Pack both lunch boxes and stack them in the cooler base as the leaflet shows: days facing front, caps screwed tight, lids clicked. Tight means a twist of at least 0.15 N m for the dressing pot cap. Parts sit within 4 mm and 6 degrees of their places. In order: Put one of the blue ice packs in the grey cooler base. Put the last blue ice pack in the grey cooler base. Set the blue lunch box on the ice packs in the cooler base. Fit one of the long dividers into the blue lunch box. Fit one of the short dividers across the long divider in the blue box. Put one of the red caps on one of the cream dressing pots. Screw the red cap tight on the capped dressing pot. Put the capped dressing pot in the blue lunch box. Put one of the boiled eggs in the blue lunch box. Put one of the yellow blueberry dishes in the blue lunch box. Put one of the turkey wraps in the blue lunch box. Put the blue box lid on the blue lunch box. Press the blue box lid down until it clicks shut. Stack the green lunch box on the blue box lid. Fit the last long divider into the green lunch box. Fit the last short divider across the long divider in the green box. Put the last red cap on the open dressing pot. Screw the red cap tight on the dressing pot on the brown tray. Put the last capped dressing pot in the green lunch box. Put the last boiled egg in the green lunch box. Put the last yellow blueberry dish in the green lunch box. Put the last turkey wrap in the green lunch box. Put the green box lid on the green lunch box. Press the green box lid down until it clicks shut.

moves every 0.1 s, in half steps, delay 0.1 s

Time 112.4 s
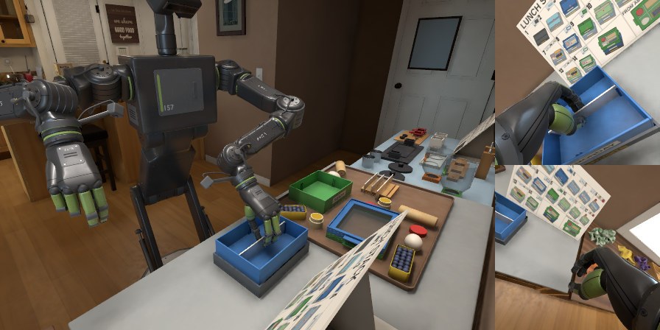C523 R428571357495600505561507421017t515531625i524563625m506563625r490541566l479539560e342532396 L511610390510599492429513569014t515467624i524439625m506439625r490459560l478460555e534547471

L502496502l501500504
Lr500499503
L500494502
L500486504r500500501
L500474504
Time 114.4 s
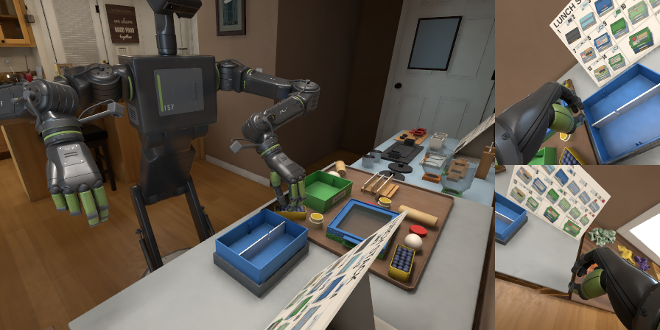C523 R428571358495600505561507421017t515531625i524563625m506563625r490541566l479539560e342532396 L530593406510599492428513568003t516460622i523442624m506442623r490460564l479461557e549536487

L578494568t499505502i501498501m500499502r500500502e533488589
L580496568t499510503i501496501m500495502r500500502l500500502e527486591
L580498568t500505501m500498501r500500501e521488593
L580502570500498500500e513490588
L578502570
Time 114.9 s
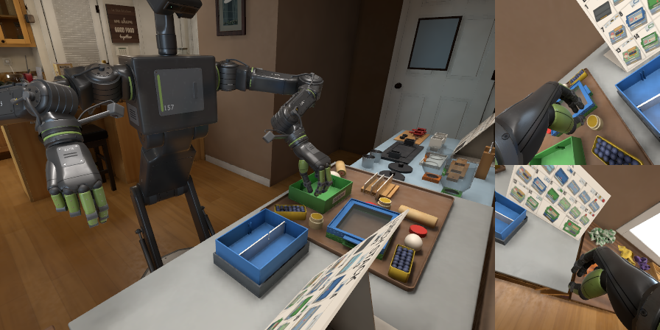C523 R428571358495600505561507421017t515531625i524563625m506563625r490541566l479539560e342532396 L551592424510599491428513568011t515466624i524440625m506440625r490460566l479461559e558533513

L580502568
L578504568500498500500
L578504568
L578506568
L578508570e488484564
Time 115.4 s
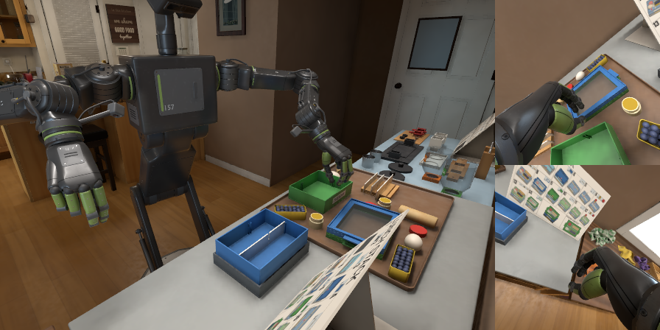C523 R428571358495600505561507421017t515531625i524563625m506563625r490541566l479539560e342532396 L573594443510599491427513567012t515467624i524440625m506439625r490460566l479461559e558531536

L578510570500498500500
L578510568
L578512568
L576512566498498500500
L576514566
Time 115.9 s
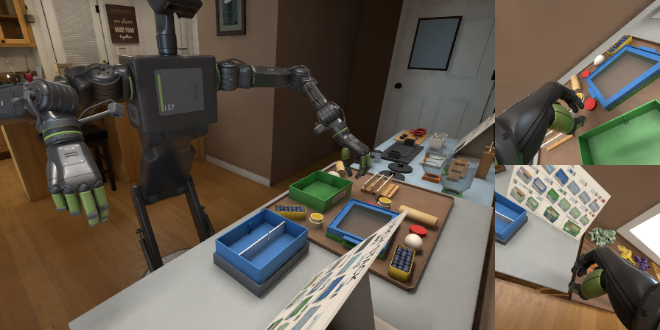C523 R428571358495600505561507421017t515531625i524563625m506563625r490541566l479539560e342532396 L595597462510599491426513566012t515467624i524440625m506439625r490460566l479461559e554528552

L576516568
L574518566
L564516556
L551512545
L533506531500498498500
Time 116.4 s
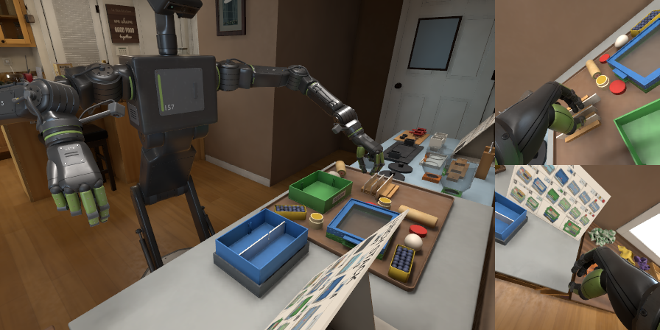C523 R428571358495600505561507421017t515531625i524563625m506563625r490541566l479539560e342532396 L614602479510599490426514565012t515467624i524440625m506439625r490460566l479461559e552528557

L519502521
L508500510
hold
hold
hold
hold
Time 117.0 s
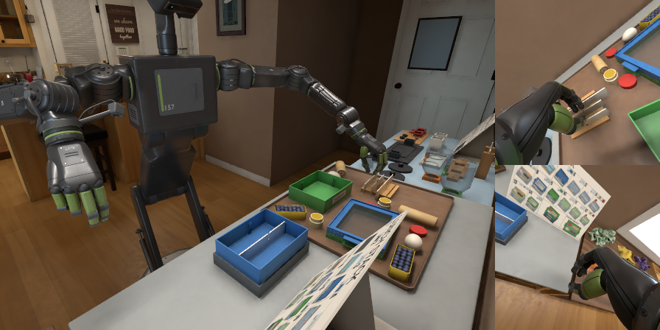C523 R428571358495600505561507421017t515531625i524563625m506563625r490541566l479539560e342532396 L618603482510599490425514565012t515467624i524440625m506439625r490460566l479461559e552529557

hold
L496498498
hold
L496498500
hold
hold
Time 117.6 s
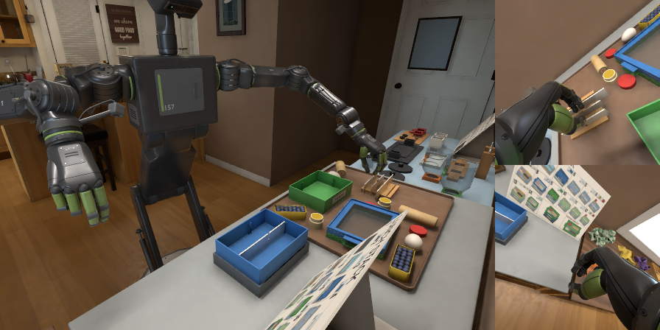C523 R428571358495600505561507421017t515531625i524563625m506563625r490541566l479539560e342532396 L618604482511599490425514565012t515467624i524440625m506439625r490460566l479461559e552529557

L496512504
L494530504500500502500
L494538504
L496538504
L498528500e506506484
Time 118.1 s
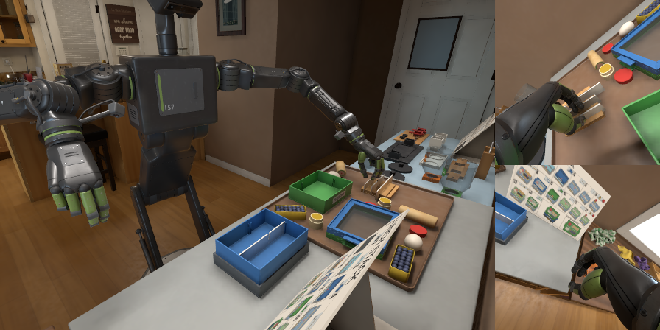C523 R428571358495600505561507421017t515531625i524563625m506563625r490541566l479539560e342532396 L617610483510599491425513565012t515467624i524440625m506439625r490460566l479461559e552530555

L498514500e506500486
L498502500
hold
hold
hold
Lt500495500i500504500m500505500
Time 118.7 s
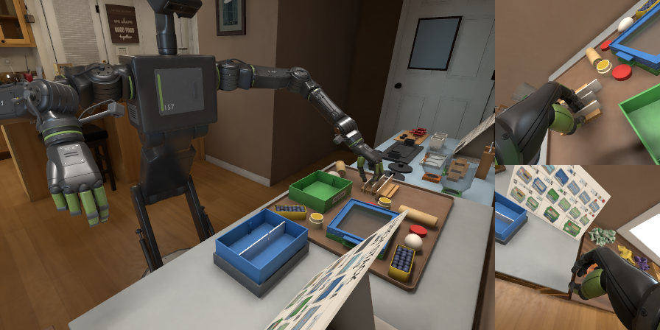C523 R428571358495600505561507421017t515531625i524563625m506563625r490541566l479539560e342532396 L617613483510599490425514565012t515467624i524440625m506439625r490460566l479461559e553531553

hold
Li500504500m500505500
L498502502t500496500i500504500m500505500
Lt500496500i500504500m500505500
Lt500498500i500505500m500500499
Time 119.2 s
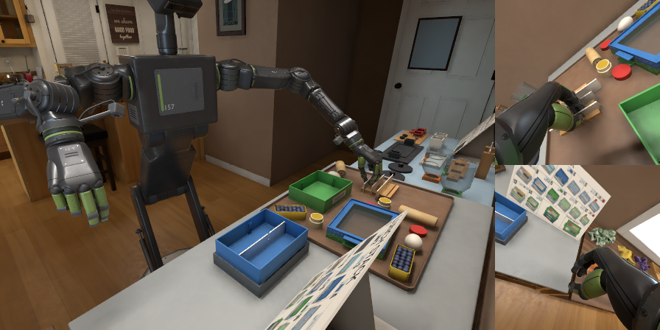C523 R428571358495600505561507421017t515531625i524563625m506563625r490541566l479539560e342532396 L617614482510599490425514565001t515461624i524445625m506446626r490460566l479461559e553531553

Lt500496498i499501499m500503498
Lt501488495i498504497m500507496r500499498l500500499
Lt502481492i497508496m499510495r500500497l501500497
Lt502480492i498509497m499510495
L498492500r500500497l501499497
